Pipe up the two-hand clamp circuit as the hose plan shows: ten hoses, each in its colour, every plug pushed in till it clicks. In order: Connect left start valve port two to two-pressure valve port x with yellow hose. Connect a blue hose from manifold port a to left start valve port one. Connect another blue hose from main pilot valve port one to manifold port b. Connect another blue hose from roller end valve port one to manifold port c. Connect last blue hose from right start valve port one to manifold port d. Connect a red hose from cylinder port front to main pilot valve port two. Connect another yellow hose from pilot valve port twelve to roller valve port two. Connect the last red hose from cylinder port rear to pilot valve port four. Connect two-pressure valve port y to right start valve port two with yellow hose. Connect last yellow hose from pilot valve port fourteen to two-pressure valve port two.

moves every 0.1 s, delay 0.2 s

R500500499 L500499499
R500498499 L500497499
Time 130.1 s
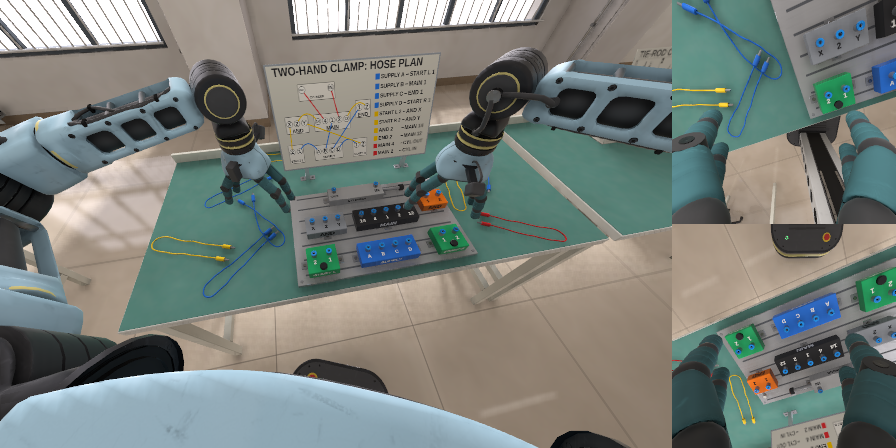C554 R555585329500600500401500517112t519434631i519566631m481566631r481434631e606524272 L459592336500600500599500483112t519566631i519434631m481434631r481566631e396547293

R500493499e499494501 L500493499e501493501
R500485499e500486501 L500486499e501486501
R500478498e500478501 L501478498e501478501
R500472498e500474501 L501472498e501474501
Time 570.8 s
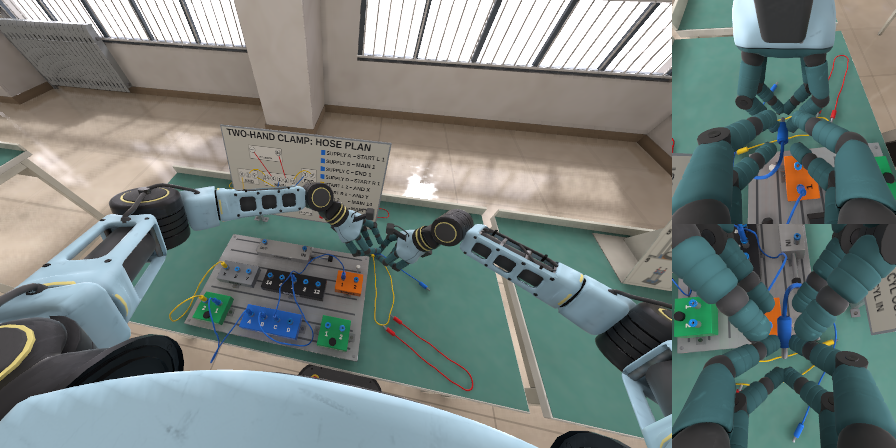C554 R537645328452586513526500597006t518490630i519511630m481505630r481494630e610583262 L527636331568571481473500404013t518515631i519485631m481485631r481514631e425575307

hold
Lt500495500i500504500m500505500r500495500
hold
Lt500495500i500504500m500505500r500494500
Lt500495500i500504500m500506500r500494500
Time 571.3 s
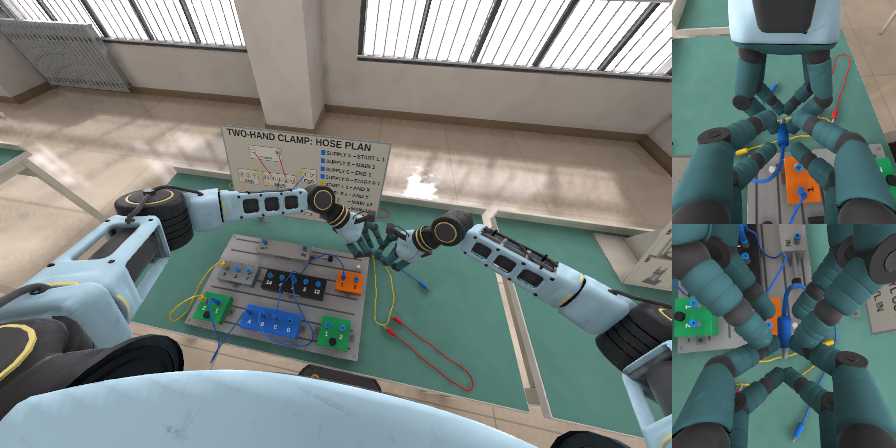C554 R537645328451586513526500597006t518490630i519511630m481505630r481494630e610583262 L528637331568571481474500404007t518511631i519488631m481488631r481512631e425575307

Lt500495500i500504500m500505500r500495500
Lt500495500i500504500m500506500r500494500
R499499499 Lt500495500i500504500m500501499r500499499
Lt500494500i500505500
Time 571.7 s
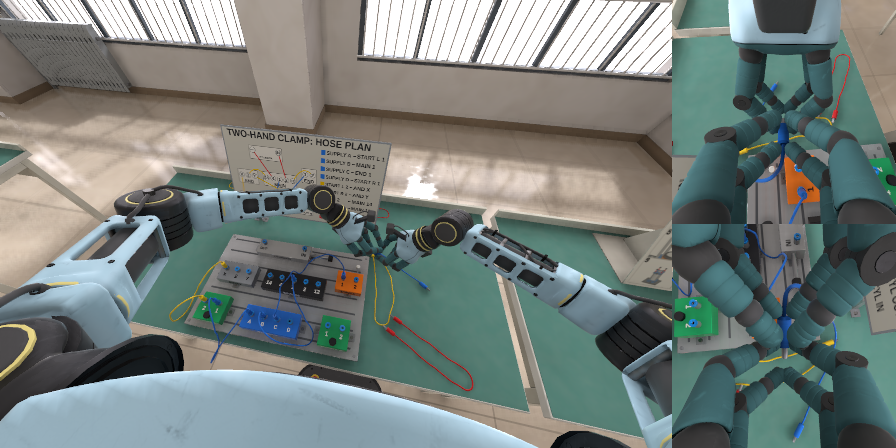C554 R537645328452586513526500597006t518490630i519511630m481505630r481494630e610583262 L528636331568571481474500404000t518506631i519491631m481490632r481509632e425575307

Li500506500
Li500507499
Li500509498
Lt500491495i500513494m500510496r500490496
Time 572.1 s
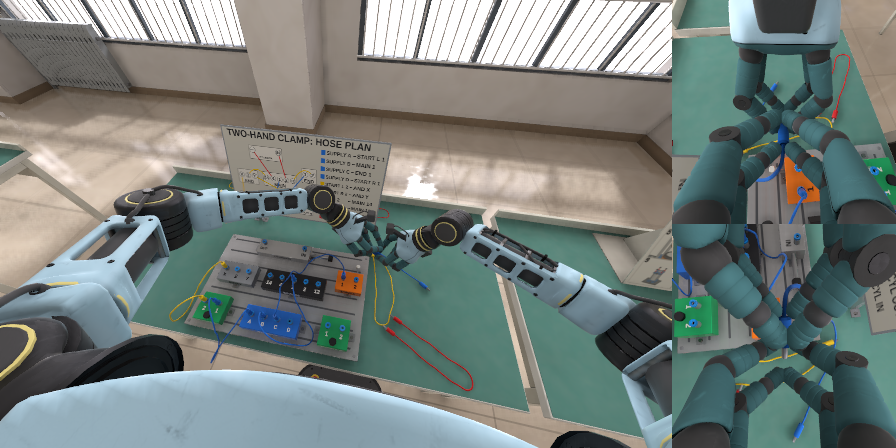C554 R537645328451586513526500597006t518490630i519511630m481505630r481494630e610583262 L528636331568571481474500404000t518504633i519492633m481490631r481509631e425575307

Lt500490495
Lm500510496
hold
hold
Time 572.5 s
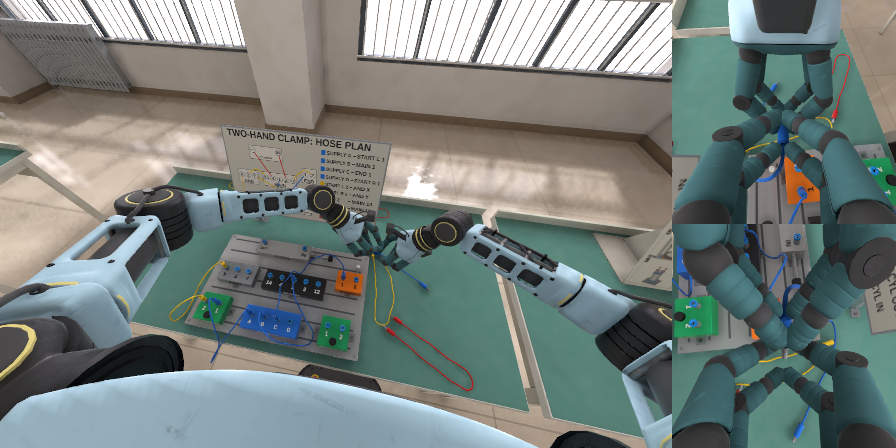C554 R537645328451586513526500597006t518490630i519511630m481505630r481494630e610583262 L528636331568571481474500404000t518503632i519492633m481491631r481508631e425575307

hold
hold
hold
hold
Rt500510496i500482491m500484491r500517491
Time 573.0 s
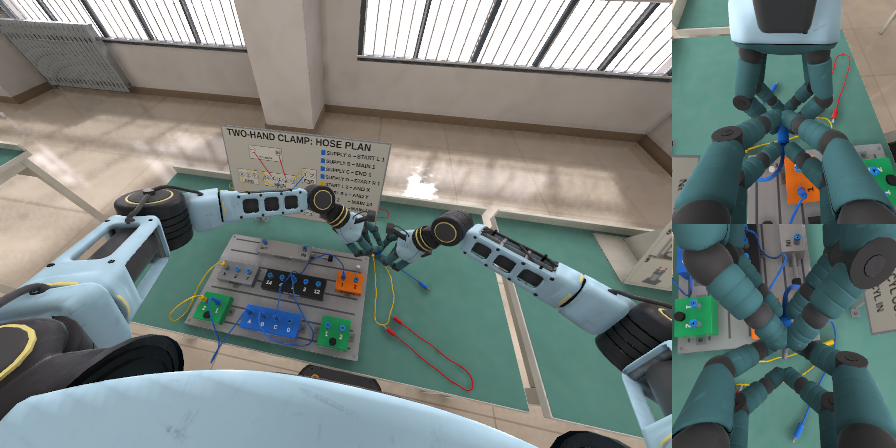C554 R537645328451586513526500597006t518490630i519511630m481505630r481494630e610583262 L528636331568571481474500404000t518503632i519492633m481491631r481508631e425575307

Rt500502499i500496498m500496498r500504498
Rt500499500i500502500m500502500r500498500
Rt500497500i500504500m500503500r500496500
Rt500494500i500506500m500509500r500491500
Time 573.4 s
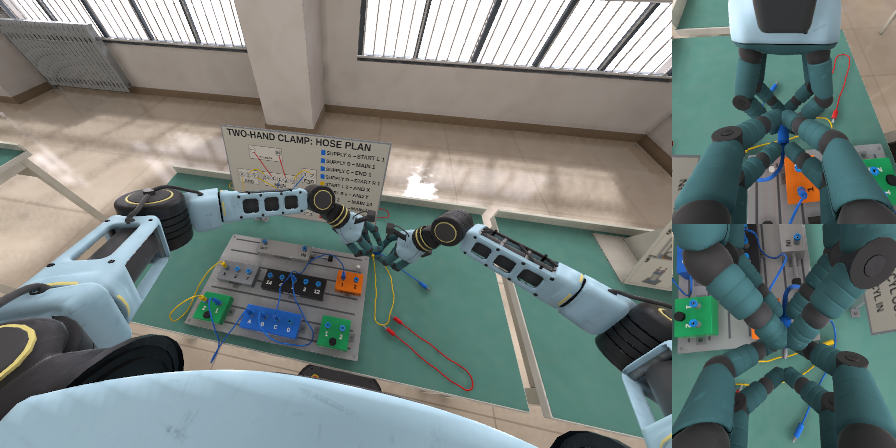C554 R537645328451586513526500597008t518488630i519513630m481506630r481493630e610583262 L528636331568571481474500404000t518503632i519492633m481491631r481508631e425575307

Rt500492500i500508500m500511500r500490500
Rt500493501i500504501m500510501r500492501
Rt500498501i500501501r500495501
R501498498r500497501
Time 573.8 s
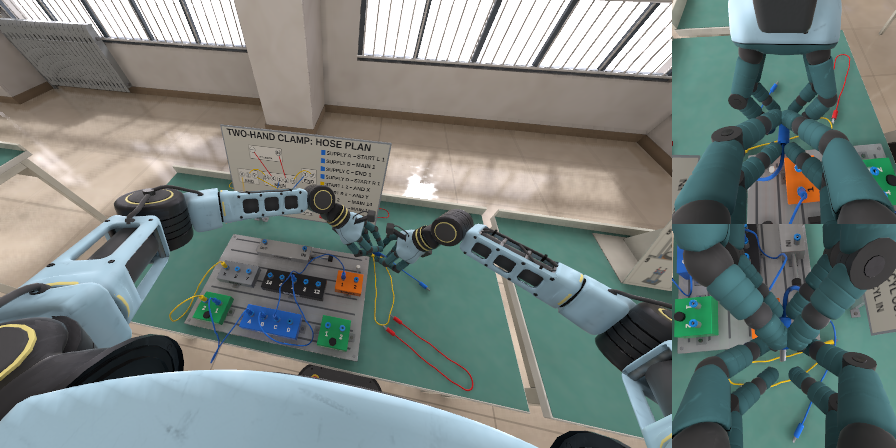C554 R537645328451586513526500597024t518480631i519520630m481516630r481483630e610583262 L528637331568571481474500404000t518503632i519492633m481491631r481508631e425575307

R506494497
R515492495500501499500m500501500e509491495
R527497492498504496500e513488491
R537508490497508492500
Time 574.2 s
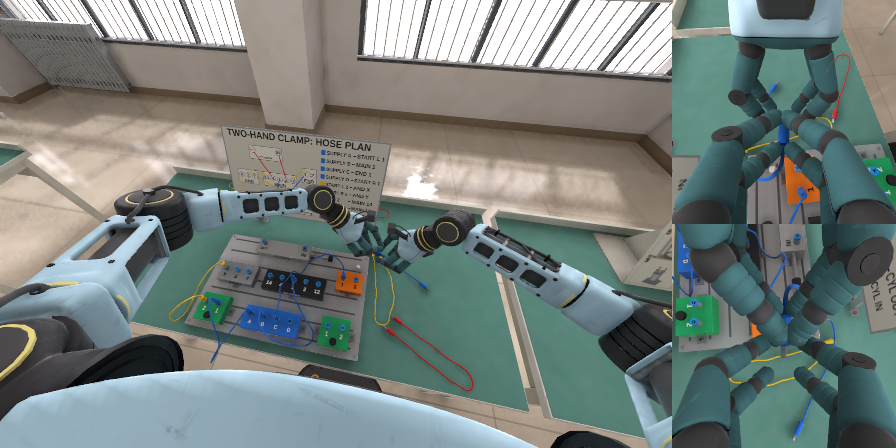C554 R539643328452587513526500596022t518481631i519519631m481518631r481482631e612582260 L528637331568571481474500404000t518503632i519492633m481491631r481508631e425575307

R545524489494513486500
R549537490493518483500
R551545490491520481500
R551547490490520481500
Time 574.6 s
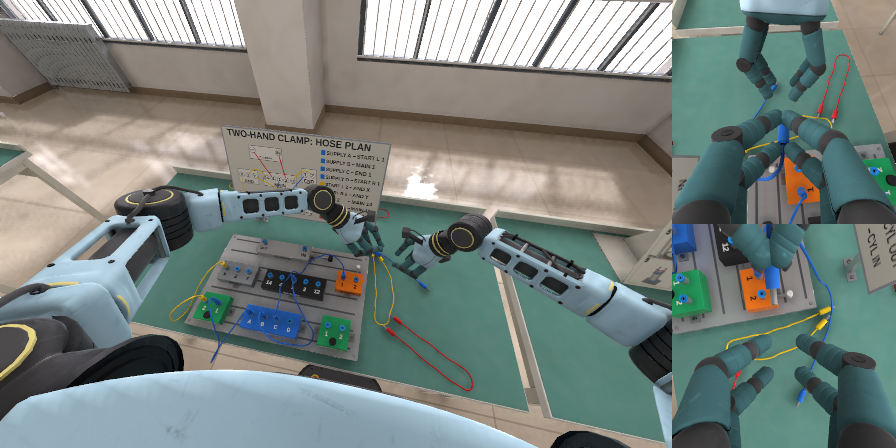C554 R554651325467593514540500592021t518481631i519519631m481519631r481481631e615580257 L528637331568571481474500404000t518503632i519492633m481491631r481508631e425575307

R550547491489520482500
R548546491489519484500
R541543492491515487500
R532538493493511490500
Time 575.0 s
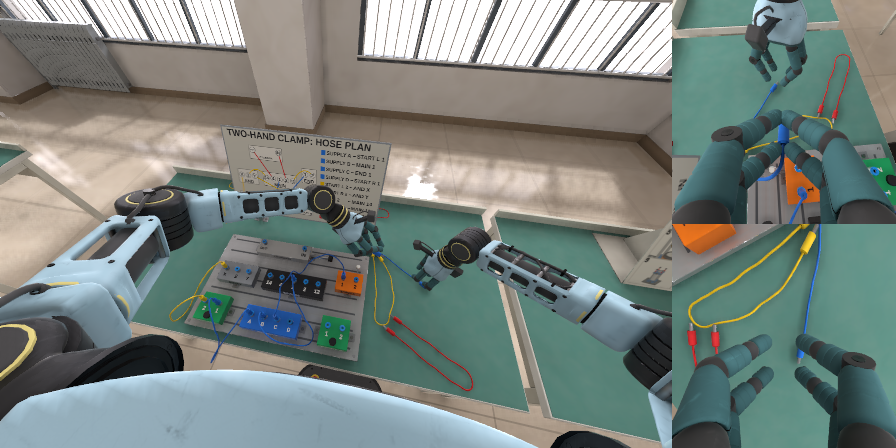C554 R573668322490599507561501579021t518481631i519519631m481519631r481481631e613583257 L528637331568571481474500404000t518503632i519492633m481491631r481508631e425575307

R521530495495507494500
R512522496
R505512498
hold
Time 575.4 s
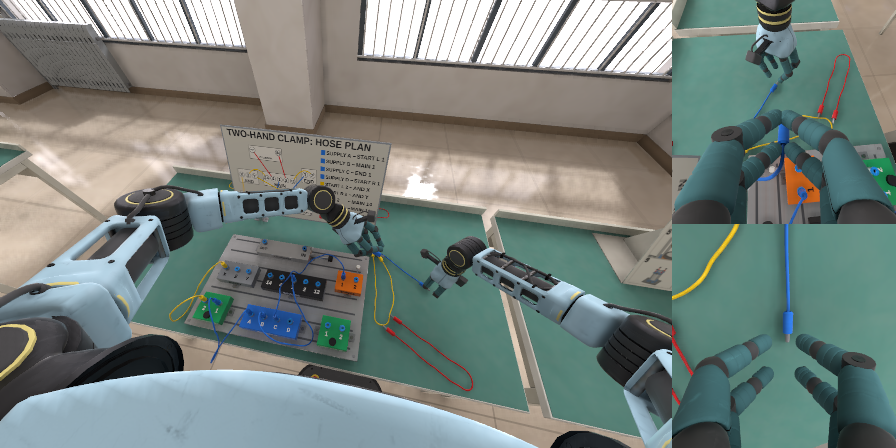C554 R583680320499600500570501572021t518481631i519519631m481519631r481481631e609587258 L528637331568571481474500404000t518503632i519492633m481491631r481508631e425575307

R500500499500500499500
hold
hold
hold
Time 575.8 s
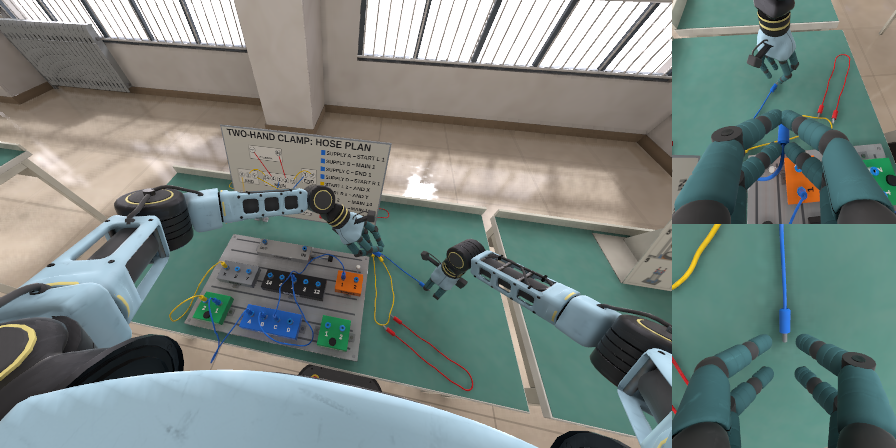C554 R584681320500600500570501572021t518481631i519519631m481519631r481481631e609588259 L528637331568571481474500404000t518503632i519492633m481491631r481508631e425575307

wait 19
R499508499e496501505
R498515499501501500500
R498519499
R498517499
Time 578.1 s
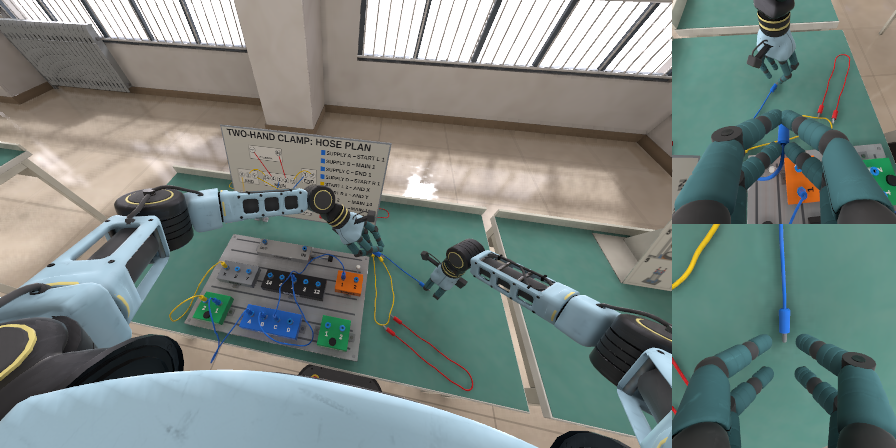C554 R584684320500600500570500572021t518481631i519519631m481519631r481481631e608588260 L528636331568571481474500404000t518503632i519492633m481491631r481508631e425575307

R499515499
R499512498t500505500i500495500m500496500r500505500
R500507499
R500503499t500505500i500495500m500496500r500505500
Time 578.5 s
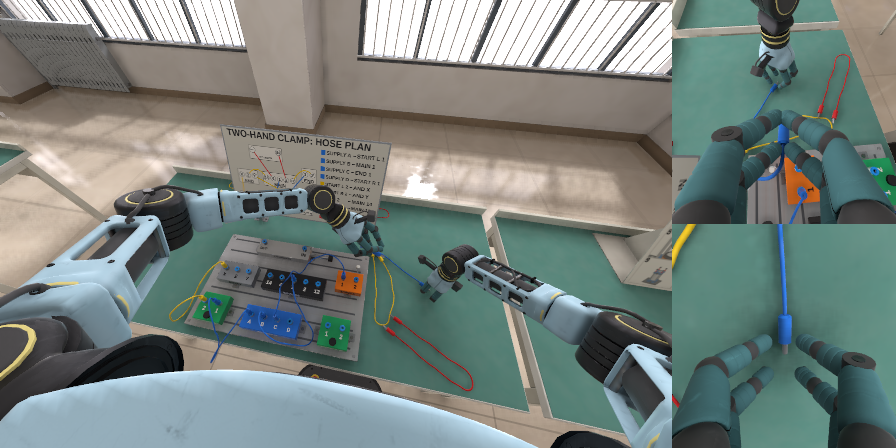C554 R583690320499600500570500571020t518482631i519518631m481518631r481482631e605591261 L528636331568571481474500404000t518503632i519492633m481491631r481508631e425575307

Rt500505500i500495500m500496500r500505500 L500500499
Rt500505500i500495500m500496500r500505500 L501500500500501500500
Rt500503500i500499500m500496500r500505500 L501500500
Rt500500499m500496500r500505500
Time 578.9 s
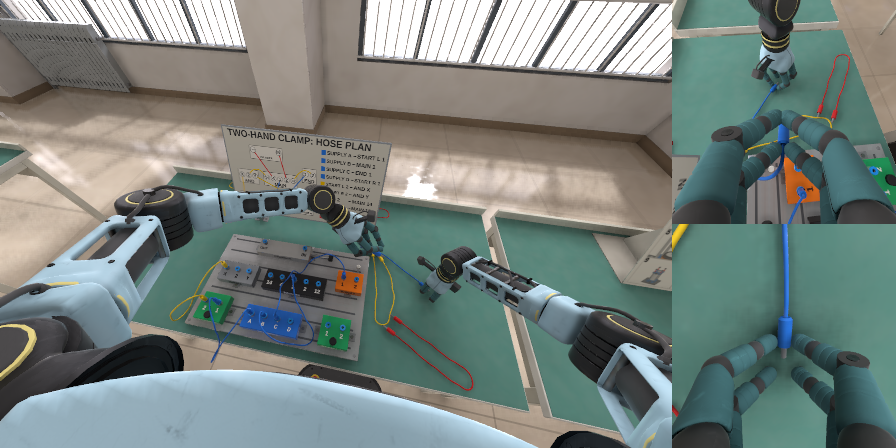C554 R584690321500600500570500571010t518487631i519514631m481514631r481486631e605591261 L528636331568571481474500404000t518503632i519492633m481491631r481508631e426575307

Rm500496500r500505500
Rm500496500r500505500
Rm500496500
Rt500499500i500501500m500496500r500504500
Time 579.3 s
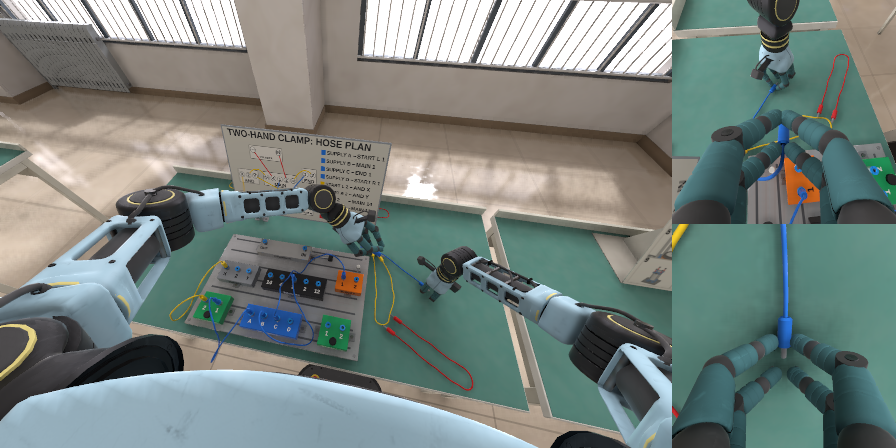C554 R583690321499600500570500571010t518487631i519513631m481509631r481491631e605591261 L528637331568571481473500404000t518503632i519492633m481491631r481508631e426576307

Rt500501500i500499500m500499500r500501500
Rt500508497i500488495m500490495r500511495
R500502499500500500500t500514493i500478489m500480488r500520488
R500501499t500518491i500472484m500474483r500526483
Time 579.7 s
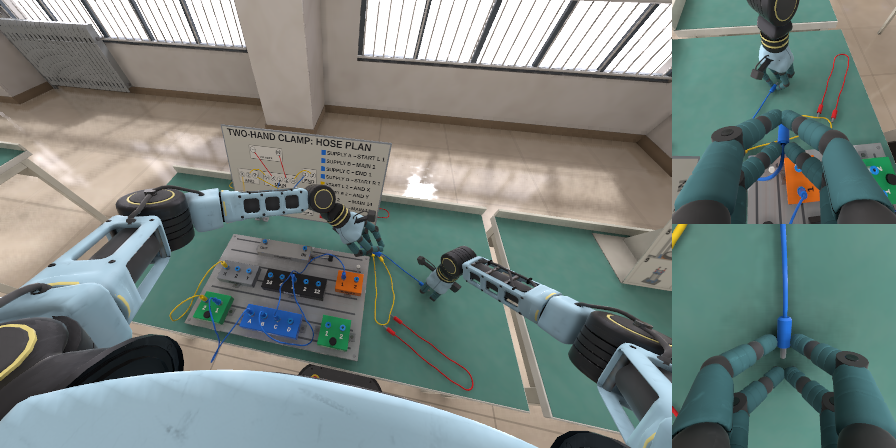C554 R584690321500600500570500571011t518487631i519513631m481507631r481493631e605591261 L528636331568571481473500404000t518503632i519492633m481491631r481508631e426576307

R500492498i500474485m500476484r500525484
R499481498t500516493i500474486m500476485
R499467499
R498455499501499501500 L499498498
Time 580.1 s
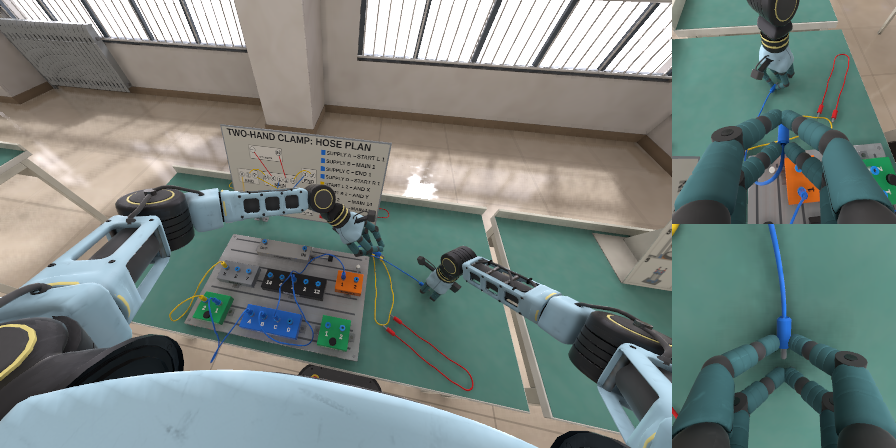C554 R583689320500600500570500571006t518489629i519511630m481505629r481495630e606590260 L528637331568571481473500404000t518503632i519492633m481491631r481508631e425575307

R498441498502498502500t500512495i500480490m500482490r500519489 L498492496501505502500
R497429498502497503500t500508497i500486494m500487494r500513493e526469488 L498483494502511505500
R497422497502497503500t500504499i500493497m500494497r500507497e525466488 L497470491504520510500
R496419497502496503500 L496462488507528513500
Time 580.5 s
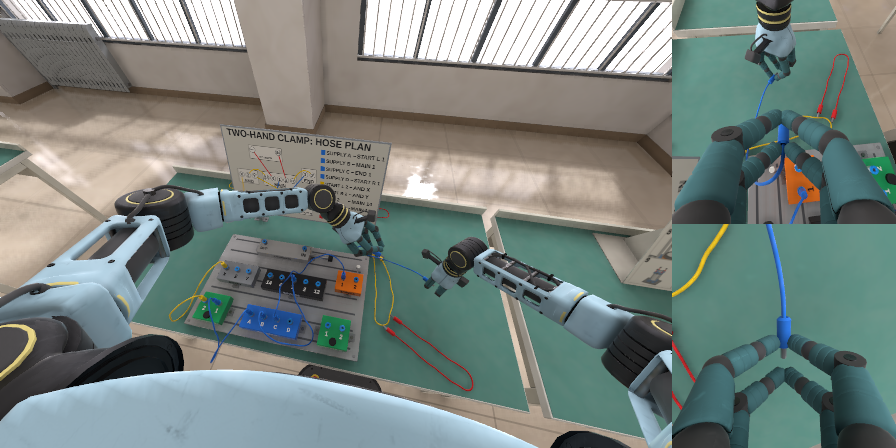C554 R583668320498600503569499572006t518489630i519511630m481506630r481495630e615582256 L528634330565572478467500405000t518503632i519492633m481491631r481508631e426574307

R496418496502496504500 L493461484510536514500
R494417496503495505500i500491496m500492496r500508496 L491464480511542514500e529469512
R490417494505491508500t500507498i500489496m500490496r500510496 L488472478512545513500e531472510
R485420492507487511500t500507497i500488495m500489495r500511495 L486478478513547511500e528475507
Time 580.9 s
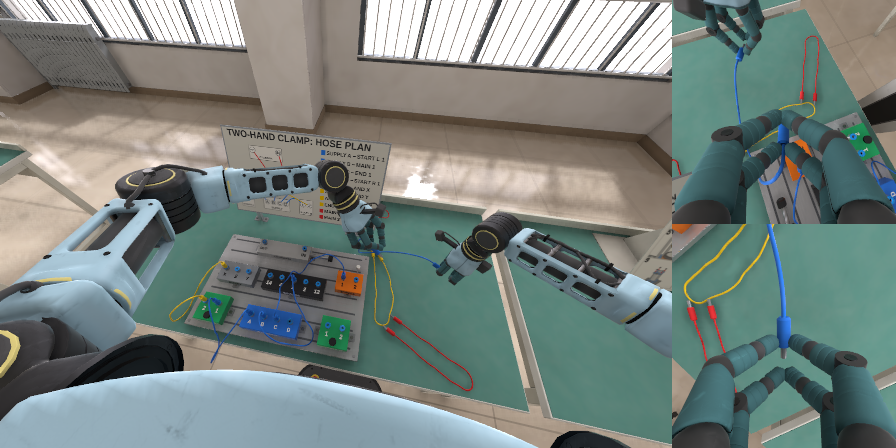C554 R581643319494600506566499575008t518488630i519512630m481507630r481495630e623570250 L525623326545583466438501421000t518503632i519492633m481491631r481508631e433564312

R477434488511479518500t500508496i500487494m500488494r500512494 L484484477514548508500e521480504
R470452484513473526500 L483486478514548506500e518482503
R468475483515470533500 L482490478514548504500e511482502
R470494484514471538500 L481492479514548502500
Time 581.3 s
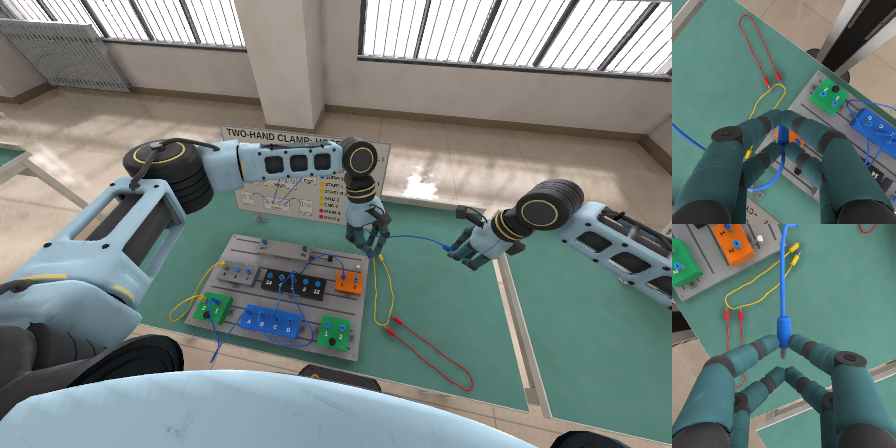C554 R573615316471595515546500589007t518488630i519511630m481506630r481495630e627561241 L519615317510593466403501475000t518503632i519492633m481491631r481508631e440556314

R474513488512474540500t500505499i500492497m500486494r500513494 L481494480513548499500
R477528491509478540500t500505499i500491497m500485493r500515493 L480495481512548497500
R482541494506484531500t500499503i500502504m500498501r500501501 L479498483512548495500
R486548495503490520500t500500502e489530515 L478499484511548494500e482492498
